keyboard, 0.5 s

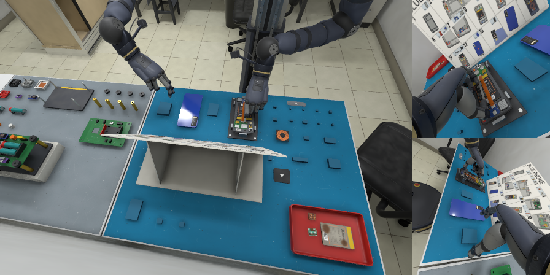R -203 536 525, 1 100 0, 84 -1 -54, 94, tips 15 -8 124, 24 101 126, 6 102 125, -10 40 66, -21 39 60. L 124 619 468, -7 100 -2, 23 3 97, 28, tips 16 -17 107, 16 -77 108, 6 -44 74, -10 -41 66, -22 -39 59. Base. Camera 649, -5 87 49, 100 5 0

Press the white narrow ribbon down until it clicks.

L> d1 f5 s5 e2 l2
